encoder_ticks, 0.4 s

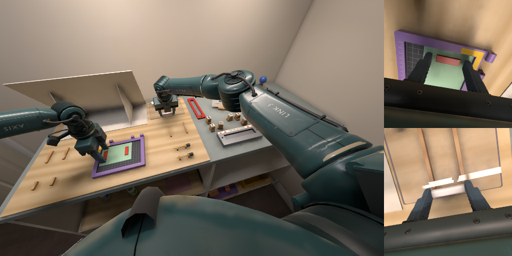R joints 89 1 -113 42 -89 58 -135, 673 -46 902, 37 0 -93, 1 -100 0, 59. L joints 98 44 -117 93 -85 69 -43, 489 243 896, -1 0 -100, 100 1 -1, 57. Torso joints 411. Base. Camera 108 -22 1341, 67 -20 -71, -28 -96 0
3060,2059,764,2531,1033,2706,516,59,3167,2552,718,3109,1085,2833,1559,57,411,0,0,2048

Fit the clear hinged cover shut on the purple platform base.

3156,2159,739,2810,986,2722,690,50,3237,2651,712,3149,1107,2887,1492,57,412,0,0,2048
